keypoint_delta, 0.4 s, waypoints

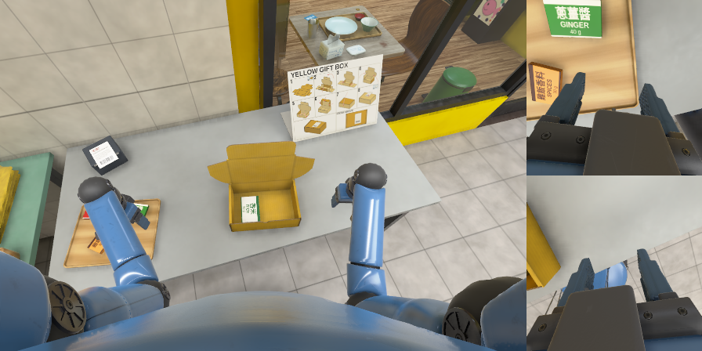R 274 776 357, 0 99 14, 100 0 -1, 60. L -433 804 301, 1 100 0, 96 -1 -27, 74. Base. Camera 1683, 0 86 51, 100 0 0

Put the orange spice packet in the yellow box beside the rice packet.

R500500500 L358511470495500489503499510 B500500500
